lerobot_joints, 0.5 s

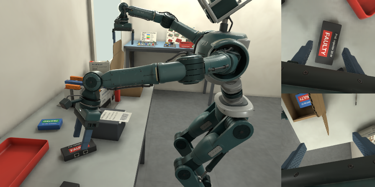R joints 118 21 -109 46 -65 102 -67, 591 -222 262, 0 0 -100, 100 0 0, 110. L joints 101 59 -115 57 -89 66 -139, 567 567 50, 23 21 -95, 66 -75 -1, 70. Torso joints 334. Base. Camera 295 1107 460, 12 -92 -38, -99 -14 2
{"right_j1.pos": 117.7, "right_j2.pos": 20.6, "right_j3.pos": -109.3, "right_j4.pos": 45.9, "right_j5.pos": -65.5, "right_j6.pos": 101.8, "right_j7.pos": -66.6, "right_grip.pos": 100, "left_j1.pos": 101.0, "left_j2.pos": 58.7, "left_j3.pos": -114.9, "left_j4.pos": 57.3, "left_j5.pos": -88.9, "left_j6.pos": 66.4, "left_j7.pos": -139.1, "left_grip.pos": 64, "t1.pos": 333.9, "forward.pos": 0.0, "left.pos": 0.0, "turn_left.pos": 0.0}

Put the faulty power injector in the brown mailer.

{"right_j1.pos": 117.7, "right_j2.pos": 20.6, "right_j3.pos": -109.3, "right_j4.pos": 45.8, "right_j5.pos": -65.5, "right_j6.pos": 101.8, "right_j7.pos": -66.7, "right_grip.pos": 100, "left_j1.pos": 96.0, "left_j2.pos": 56.3, "left_j3.pos": -114.2, "left_j4.pos": 52.2, "left_j5.pos": -87.2, "left_j6.pos": 62.6, "left_j7.pos": -141.2, "left_grip.pos": 64, "t1.pos": 333.9, "forward.pos": -0.1, "left.pos": 0.0, "turn_left.pos": 0.0}
